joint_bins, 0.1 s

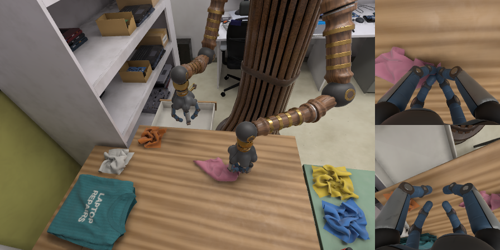R joints 13 15 -38 101 10 -113 -32, 586 -66 937, 0 0 -100, 50 87 0, 44, tips 0 -32 179, 32 0 179, 0 32 179, -32 0 179. L joints 74 33 -98 95 32 -90 14, 572 301 824, 0 0 -100, -98 20 0, 6, tips 0 8 179, 13 -4 180, 0 -17 174, -8 -4 177. Torso joints 543. Base. Camera 1010 542 1699, -38 -55 -74, -74 66 -11

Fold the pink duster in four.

128 128 128 128 128 128 128 58 128 128 128 128 128 128 128 128 128 128 128 128 127 129 130 131 129 124 129 0 128 128 128 128 128 128 128 127 128 128 128 128 128 128 128 128
